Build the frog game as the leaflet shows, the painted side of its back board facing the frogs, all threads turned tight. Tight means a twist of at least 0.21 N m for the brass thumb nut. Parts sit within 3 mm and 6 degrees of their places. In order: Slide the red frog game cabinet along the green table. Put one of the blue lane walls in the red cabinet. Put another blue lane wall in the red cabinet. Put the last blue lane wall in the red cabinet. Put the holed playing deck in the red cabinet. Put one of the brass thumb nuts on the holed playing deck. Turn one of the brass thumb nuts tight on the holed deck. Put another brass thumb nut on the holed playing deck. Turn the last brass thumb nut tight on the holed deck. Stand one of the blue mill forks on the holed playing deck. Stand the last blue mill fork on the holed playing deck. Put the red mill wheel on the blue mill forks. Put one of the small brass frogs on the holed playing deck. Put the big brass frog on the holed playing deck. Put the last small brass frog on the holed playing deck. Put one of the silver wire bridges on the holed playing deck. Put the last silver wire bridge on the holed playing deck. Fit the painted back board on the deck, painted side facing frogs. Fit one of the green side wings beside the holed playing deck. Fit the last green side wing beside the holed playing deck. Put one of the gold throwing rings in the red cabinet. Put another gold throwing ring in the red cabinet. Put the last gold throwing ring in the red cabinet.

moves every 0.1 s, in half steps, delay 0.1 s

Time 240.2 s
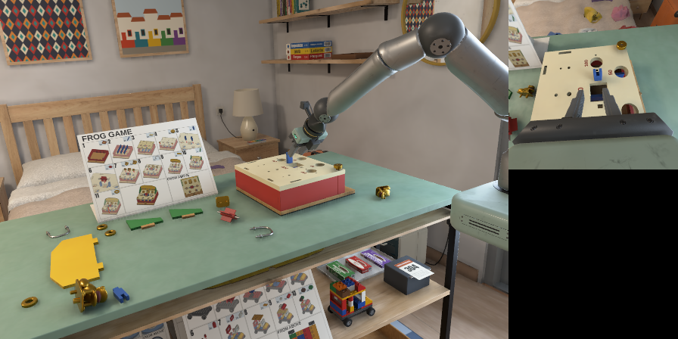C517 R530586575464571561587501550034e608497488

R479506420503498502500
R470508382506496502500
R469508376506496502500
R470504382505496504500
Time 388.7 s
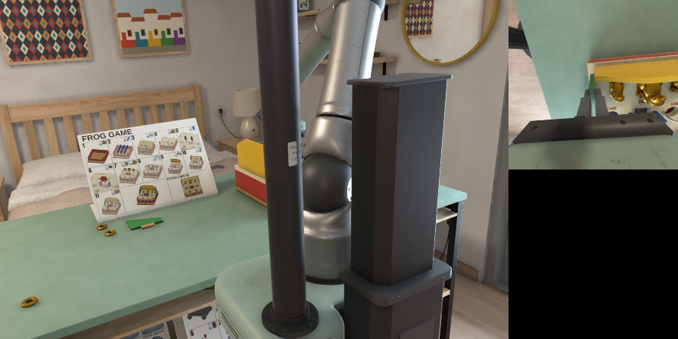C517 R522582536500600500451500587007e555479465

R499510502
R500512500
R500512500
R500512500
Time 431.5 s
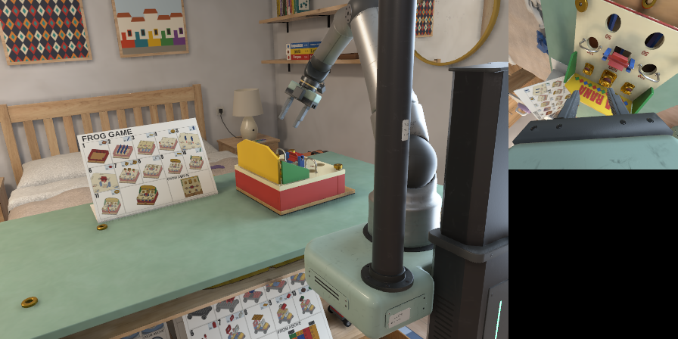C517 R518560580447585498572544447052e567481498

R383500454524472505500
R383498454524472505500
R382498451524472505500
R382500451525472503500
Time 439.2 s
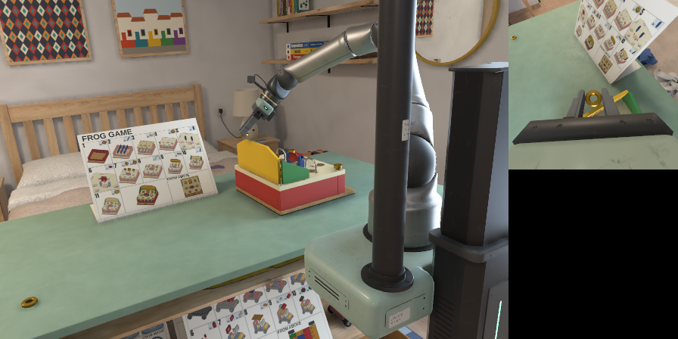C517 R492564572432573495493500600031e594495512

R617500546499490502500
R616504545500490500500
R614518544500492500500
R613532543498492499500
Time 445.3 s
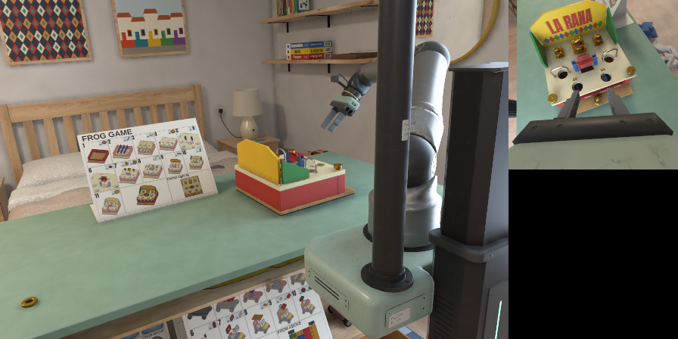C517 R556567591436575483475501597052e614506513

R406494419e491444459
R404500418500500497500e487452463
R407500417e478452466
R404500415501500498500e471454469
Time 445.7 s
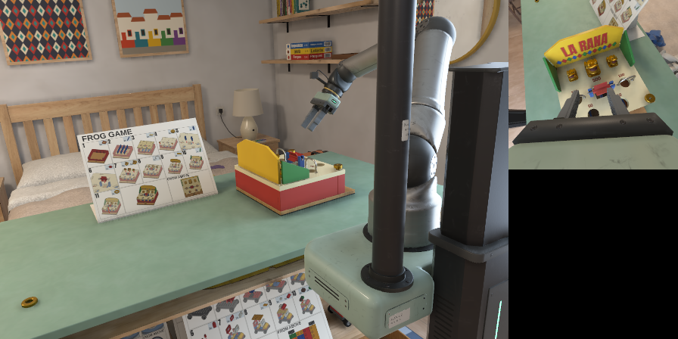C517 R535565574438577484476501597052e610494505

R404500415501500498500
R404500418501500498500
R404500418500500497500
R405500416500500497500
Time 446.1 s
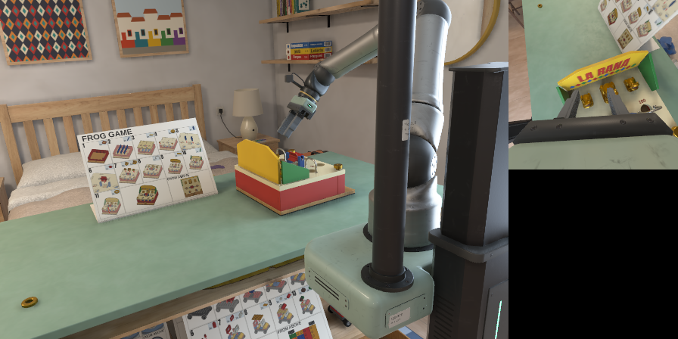C517 R514565555439578484476501597052e602486499

R404500418501500498500
R404498418501500498500
R404500418
R404500415501500498500
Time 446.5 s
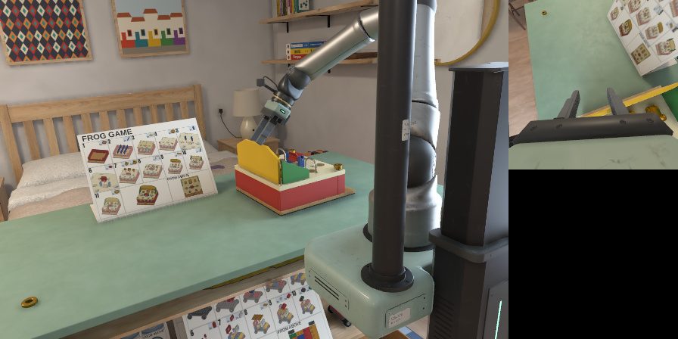C517 R492565536441579485476501597052e590480495

R404500415
R403500416500500497500
R404500418500500497500
R404498418501500498500
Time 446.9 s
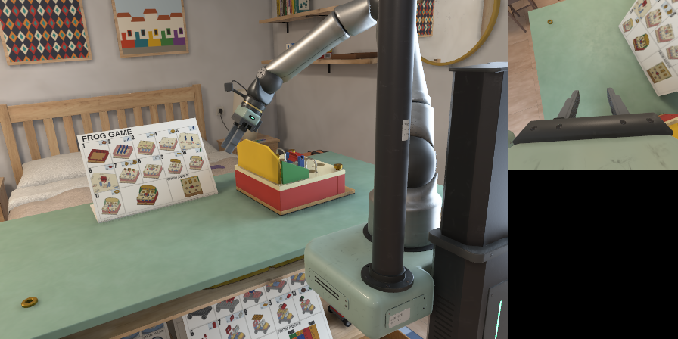C517 R470566518442580485476501597052e574476492

R407498417501500498500
R404500418501502498500
R403500416501502498500
R404500418501500498500
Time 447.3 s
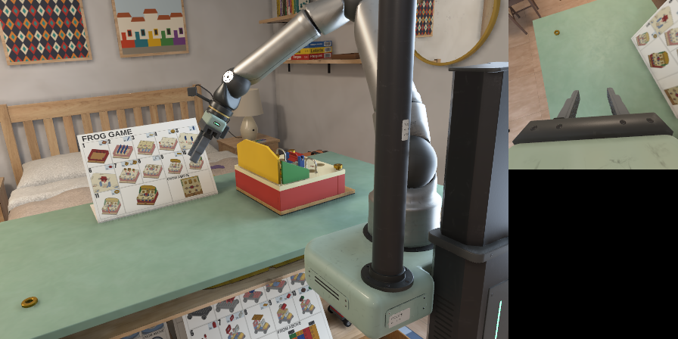C517 R448566499443581486477501597052e557476487

R404498418501500498500
R405500416501500498500
R404500415501500498500
R404500418501500498500
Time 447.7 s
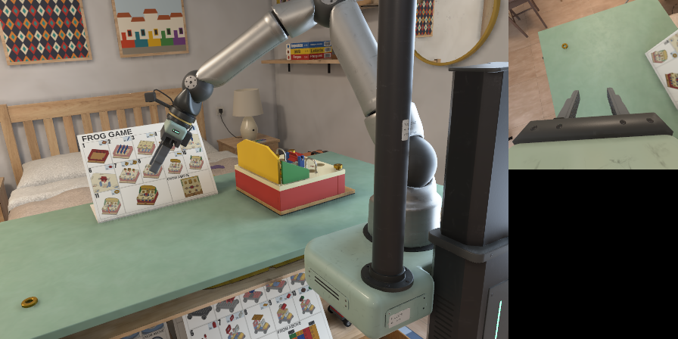C517 R427566481445582486477501597052e538479480

R404500415501500498500
R405500416501502498500
R403500416501502498500
R403500416501500498500
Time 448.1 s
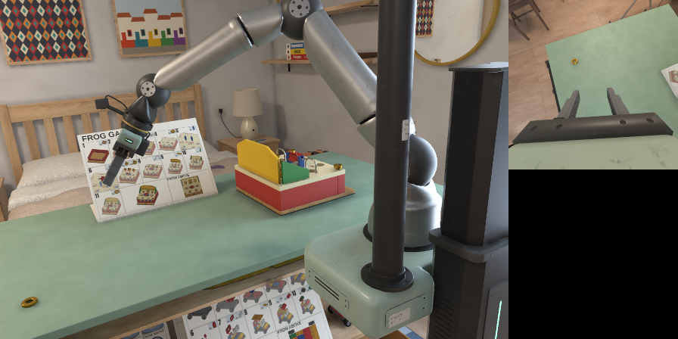C517 R405566462446583487478501597052e519486470

R404500418501500498500
R404502418501500498500
R407514420501500498500
R419546428501500498500
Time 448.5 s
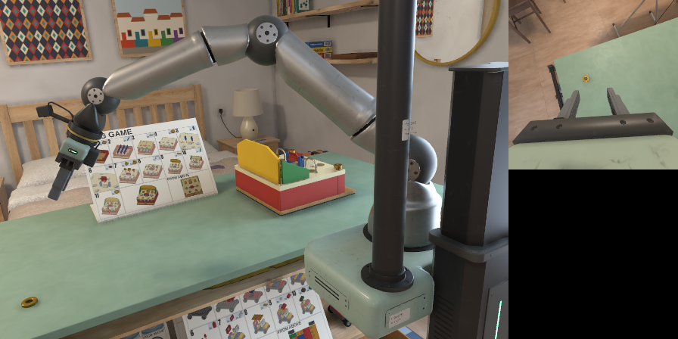C517 R384566444448585487477501597052e500501458

R439578448501502498500
R467608474501502498500
R488620493
R498620503500500500500
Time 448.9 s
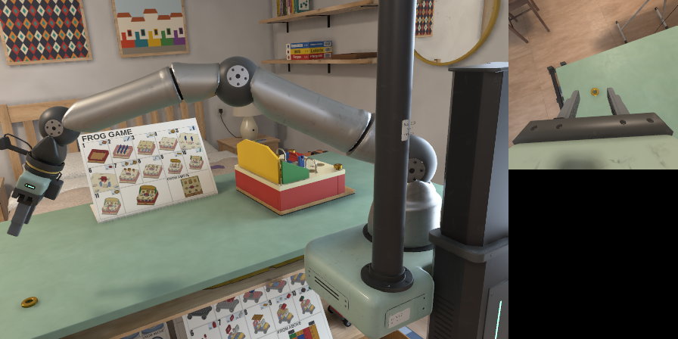C517 R373585434450586489478500598052e489517452

R502610501501500498500
R502590501
R500568500
R500544503
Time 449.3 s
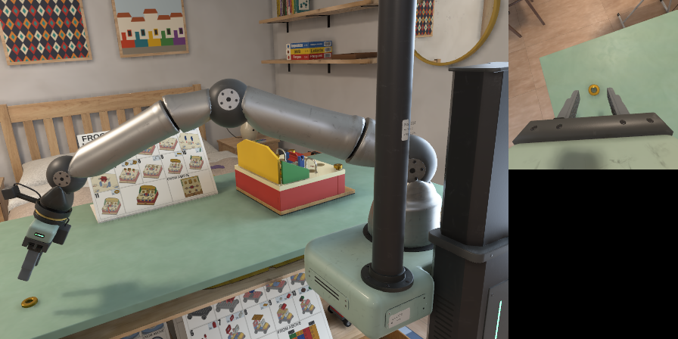C517 R372607434451586489478500598052e485526452

R502526501
R502512501
R500506500500500497500
hold
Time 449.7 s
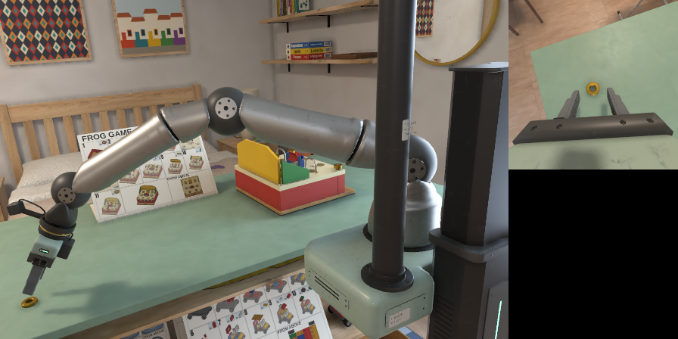C517 R373613435451586489478500598052e485528452

R500500500500500500500
hold
hold
hold
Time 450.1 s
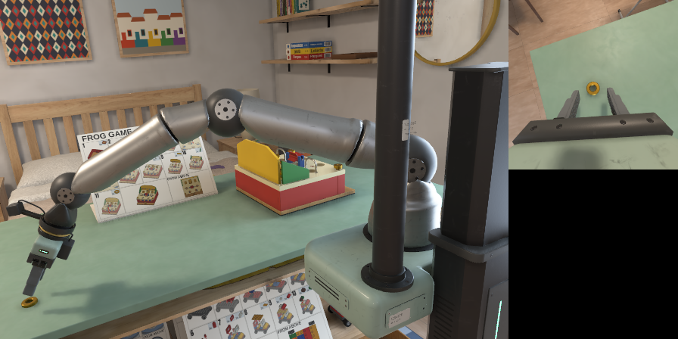C517 R373613435451587489478500598052e485528452

R491514499
R484526495
R482532494
R484528495
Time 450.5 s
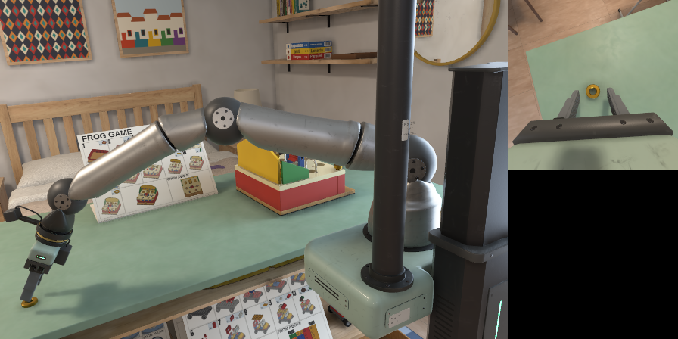C517 R370617434451587489478500598052e483535451

R488526496
R490520497
hold
hold
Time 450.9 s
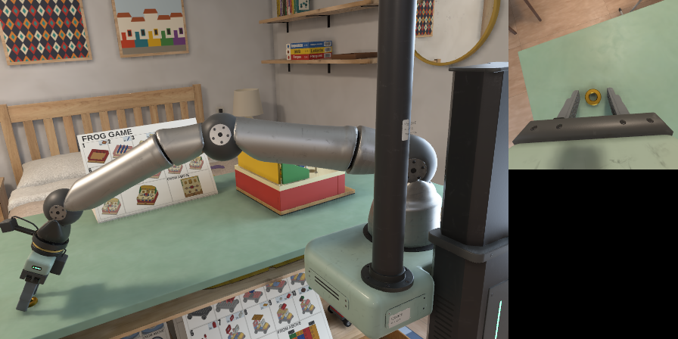C517 R368621433451587489478500598052e481541450

hold
R500500500
R500500500500500500467
R500500500
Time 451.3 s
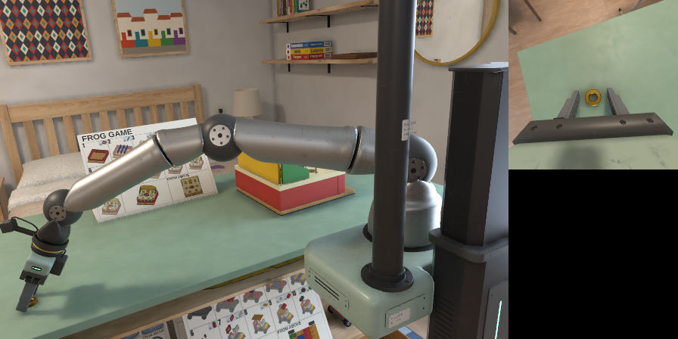C517 R368621433451587489478500598034e481541450

hold
hold
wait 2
R500478500
R505454504
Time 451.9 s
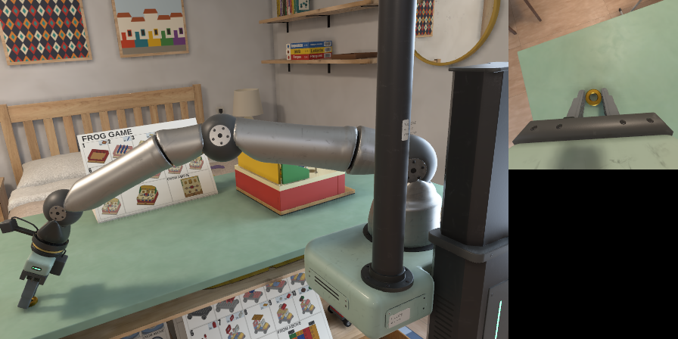C517 R367620433451587489478500598030e481540450

R518428516
R532412528500498500500
R543398536500496500500
R548394540498496499500
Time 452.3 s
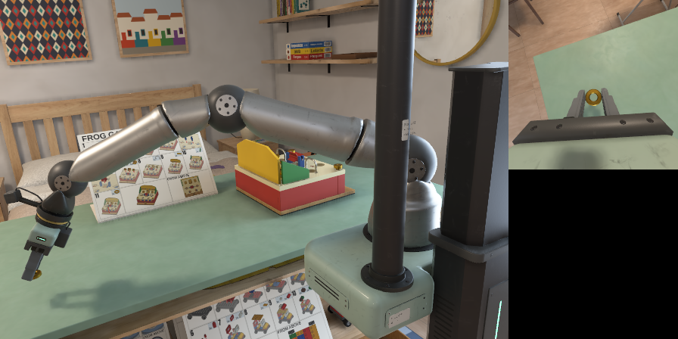C517 R374601439451586489477499597030e488521455

R548392540500496497500
R548394543501496498500
R551396545500496500500
R558402550498496499500
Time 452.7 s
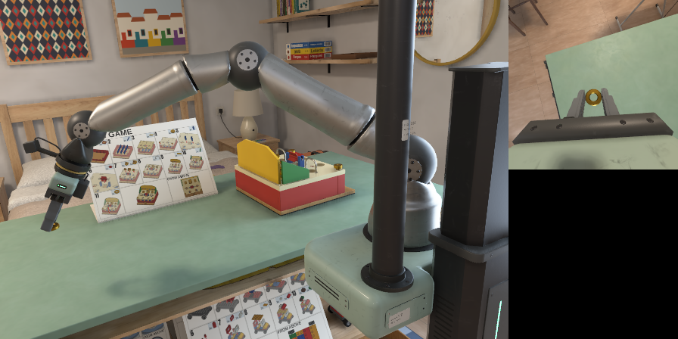C517 R385577448451586488474499597030e501502463

R568422560500494497500
R581446569
R589470578500496500500
R591490582500494500500
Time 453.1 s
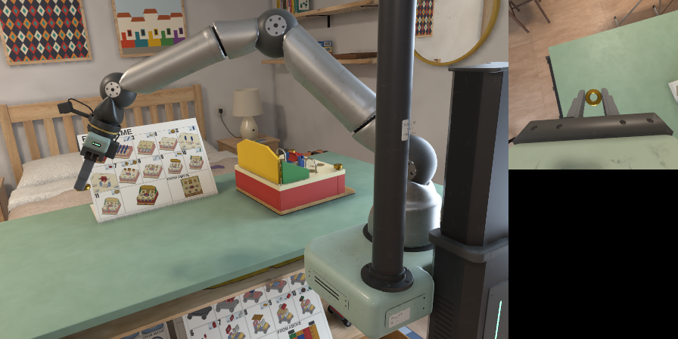C517 R402564463452586486471499596030e518488472

R595500584
R595500584498496499500
R596500582498496499500
R593502583498496499500e578480539
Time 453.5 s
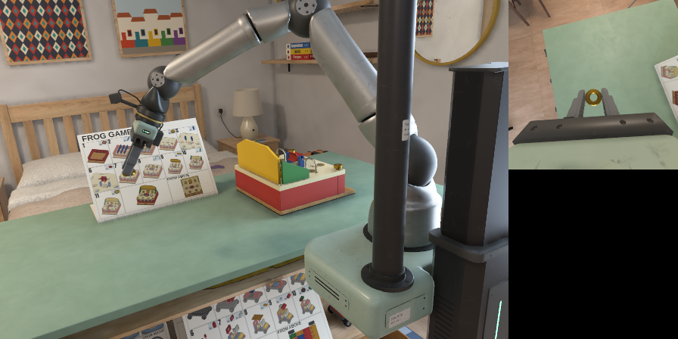C517 R424564481452586484469500595030e535480481

R593500583500496500500
R595500584501496498500
R593500583500494497500
R593502583
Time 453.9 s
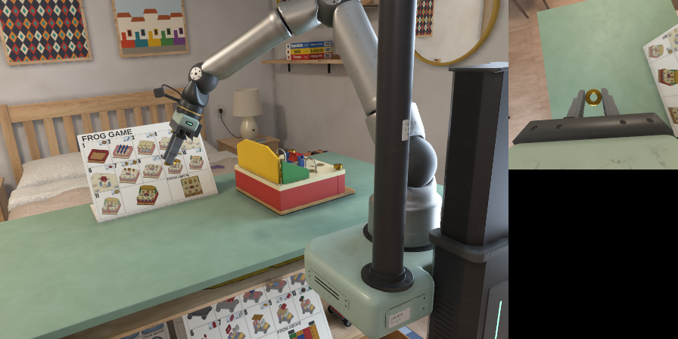C517 R445564500453587483465499594030e552477487

R593502583500496500500
R594500581500496500500
R593500583498496499500
R593500583498496499500
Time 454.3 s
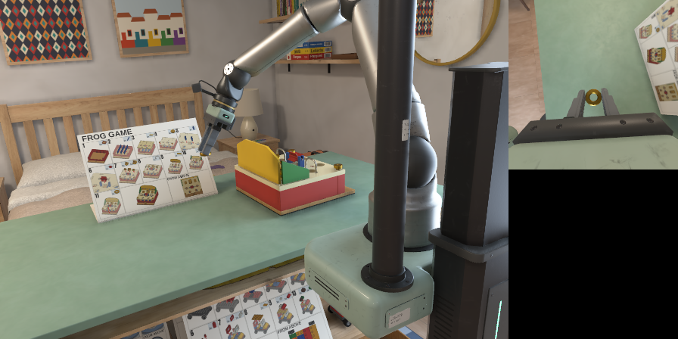C517 R466564518454587481463500593030e566476490

R593500583500496500500
R593500583500496500500
R593500583
R594502581500496500500
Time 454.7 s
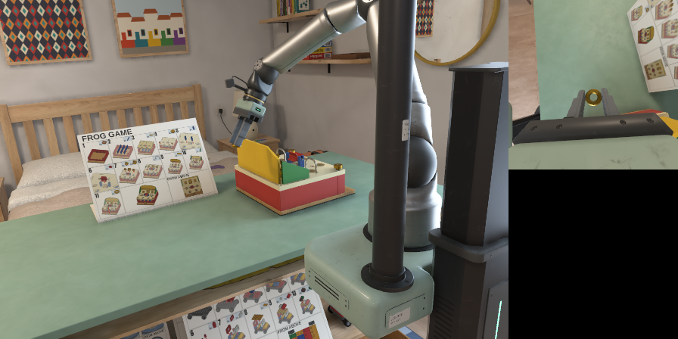C517 R487564536454587480460500592030e577477494

R594502581500496500500
R595500584500496500500
R593500583501496498500
R593500583
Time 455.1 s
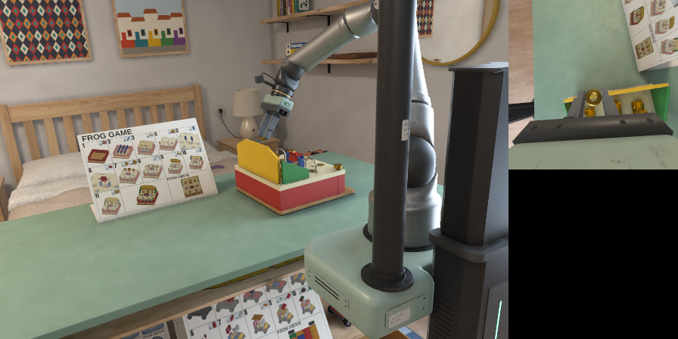C517 R508564554455587479457500590030e586482499

R591502582500496500500
R594506581
R593520580500496500500
R589534578
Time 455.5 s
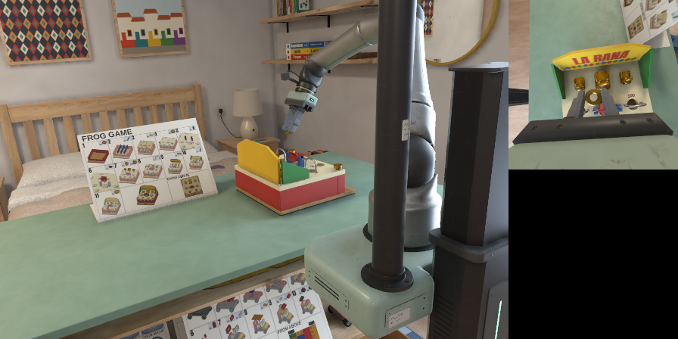C517 R529566572455587477454500589030e594490508

R580554573500496500500
R576568568500496500500
R573576563501496498500
R566578558
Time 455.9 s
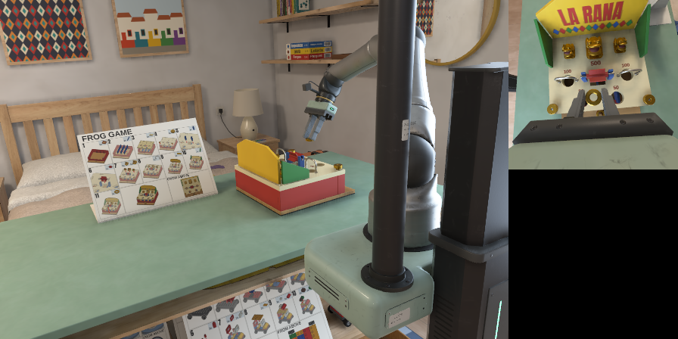C517 R547580588456586476452500588030e599505519

R549578545500498500500
R533576529
R517570515
R505560504
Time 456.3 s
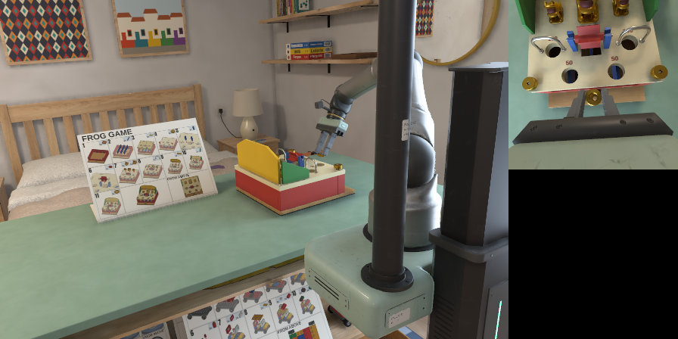C517 R555597595456586475451500587030e601518526

R499544502
R500528500
R500514500
R500506500
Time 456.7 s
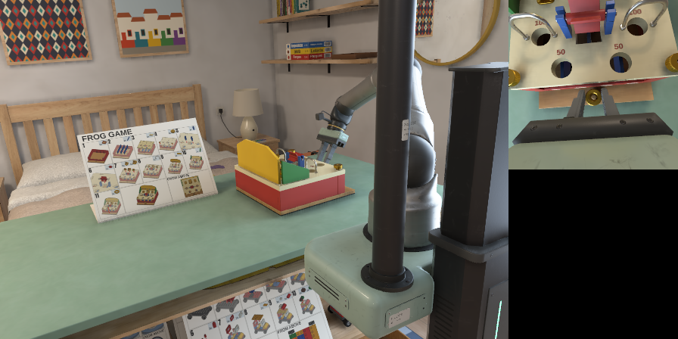C517 R555604595456586475451500587030e601521527

R500502500
hold
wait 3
R500502500501500498500
R500508500500500497500
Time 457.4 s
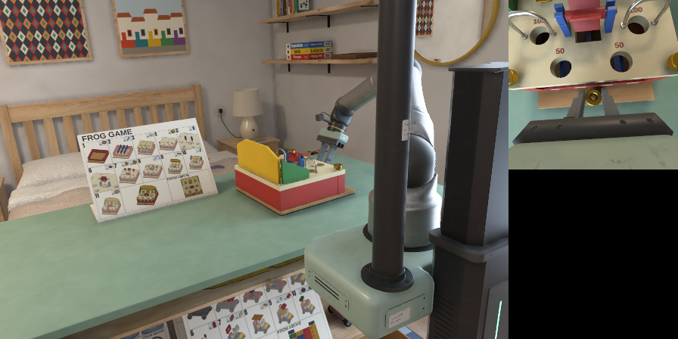C517 R555605595457587476451500587030e601521527

R498512499501500496500
R500512500501500496500
R500510500
R500510500
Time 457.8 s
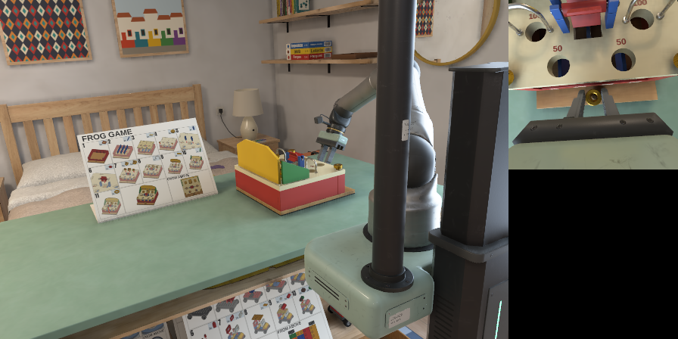C517 R555607595459588476451501587030e600522528

R498510499
R500510500
R500512500
R500512500
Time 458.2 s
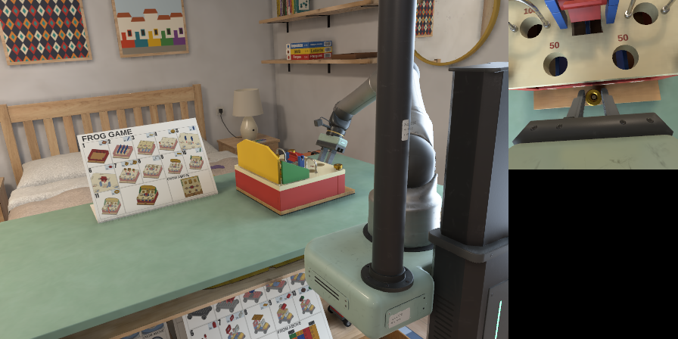C517 R555610595459588476451501587030e600523528

R500510500
R500510500
R500512500
R500512500
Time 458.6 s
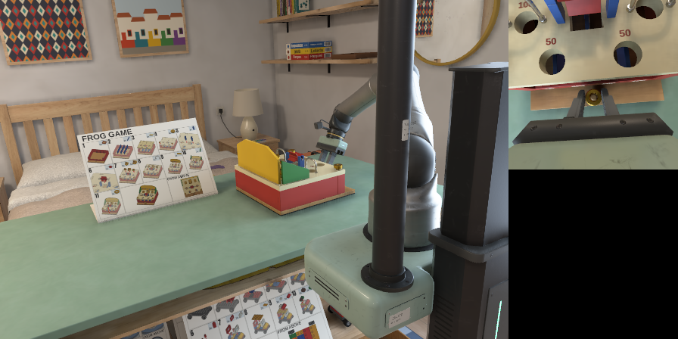C517 R555612595459588476451501587030e600524529

R500510500
R500506500
hold
hold
R500500500500500500500
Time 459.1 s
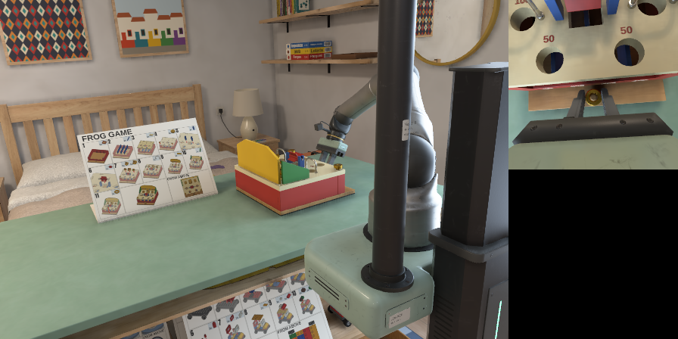C517 R555613595459588476451501587030e601525529

hold
hold
hold
R500500500500500500516
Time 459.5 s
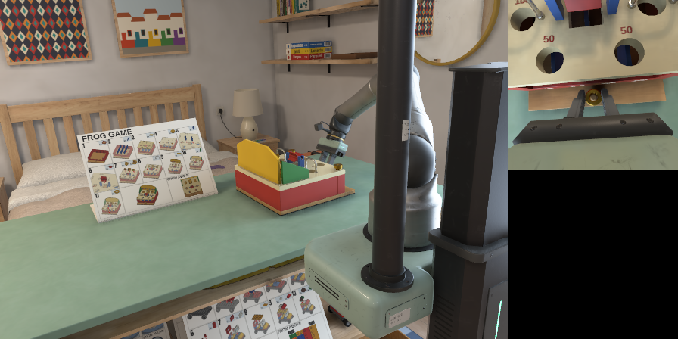C517 R555613595459588476451501587030e601525529

hold
hold
hold
R503496502
R510482507
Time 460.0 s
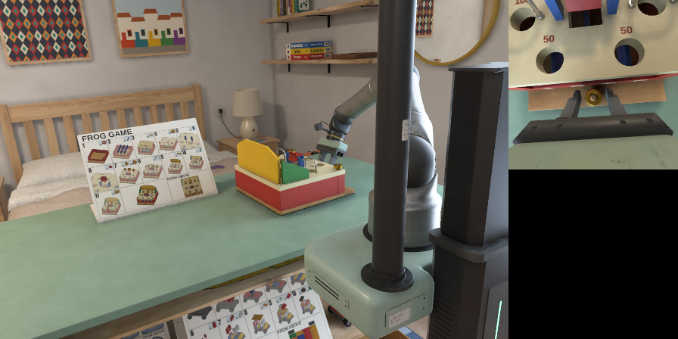C517 R555613595458588476451501587046e601525529

R519462511
R524440515
R524426515498500499540
R514416508498498499540
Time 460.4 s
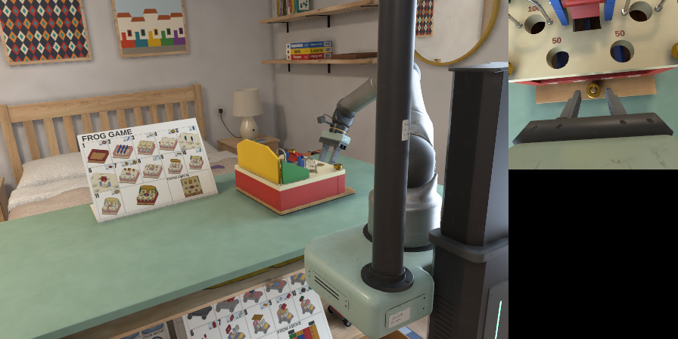C517 R560602598459588476451501587046e601521528

R505412504500498500540
R500414500
R500420500
R500430500
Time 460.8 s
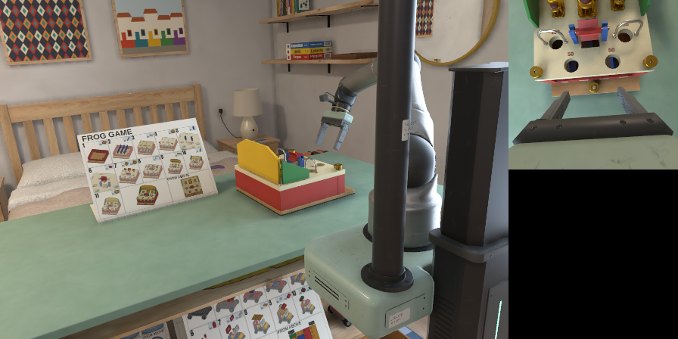C517 R561583598459588475450501587090e599514525

R500444500
R500460500
R500476500
hold
